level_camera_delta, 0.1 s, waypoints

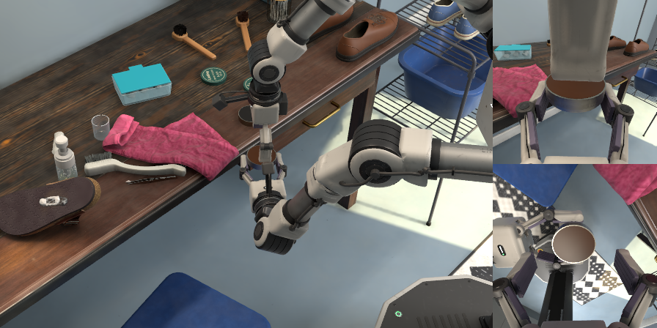R 63 1106 1223, 0 100 1, -11 -1 99, 96. L 64 1161 1226, -11 1 99, 99 -1 11, 63. Camera 1249, 2 69 72, 100 -3 0

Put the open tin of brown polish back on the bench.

R500502498498500499500 L500500501500500501490
